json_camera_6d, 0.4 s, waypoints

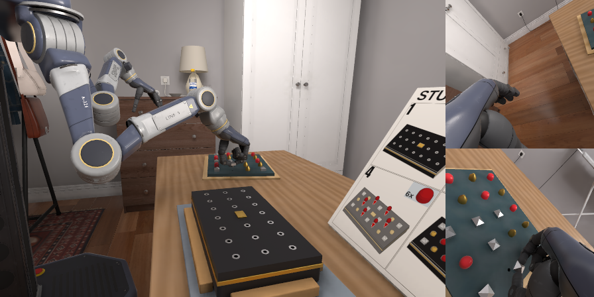R 35 57 778, 0 98 21, 89 -9 44, 4, tips 17 31 107, 19 58 108, 6 43 69, -10 40 61, -21 39 55. L -335 -175 1092, 1 98 20, -85 11 -51, 96, tips 15 12 123, 21 -106 124, 4 -106 125, -13 -107 122, -28 -104 102. Base. Camera 248, 0 -98 -21
{"right": {"position": [0.035, 0.057, 0.778], "rotation": [-0.446, -0.186, 0.875, 0.895, -0.089, 0.437], "gripper": 0.004, "thumb": [0.017, 0.031, 0.107], "index": [0.019, 0.058, 0.108], "middle": [0.006, 0.043, 0.069], "ring": [-0.010, 0.040, 0.061], "little": [-0.021, 0.039, 0.055]}, "left": {"position": [-0.335, -0.175, 1.092], "rotation": [0.521, 0.164, -0.837, -0.853, 0.109, -0.510], "gripper": 0.096, "thumb": [0.015, 0.012, 0.123], "index": [0.021, -0.106, 0.124], "middle": [0.004, -0.106, 0.125], "ring": [-0.013, -0.107, 0.122], "little": [-0.028, -0.104, 0.102]}, "base": [0.000, 0.000, 0.000]}

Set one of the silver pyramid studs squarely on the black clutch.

{"right": {"position": [0.047, 0.046, 0.697], "rotation": [-0.414, -0.190, 0.890, 0.910, -0.085, 0.405], "gripper": 0.000, "thumb": [0.018, 0.035, 0.103], "index": [0.020, 0.051, 0.104], "middle": [0.006, 0.043, 0.065], "ring": [-0.010, 0.040, 0.058], "little": [-0.021, 0.040, 0.053]}, "left": {"position": [-0.336, -0.175, 1.092], "rotation": [0.521, 0.163, -0.838, -0.853, 0.109, -0.510], "gripper": 0.096, "thumb": [0.015, 0.012, 0.123], "index": [0.021, -0.106, 0.124], "middle": [0.004, -0.106, 0.125], "ring": [-0.013, -0.107, 0.122], "little": [-0.028, -0.104, 0.102]}, "base": [0.000, 0.000, 0.000]}
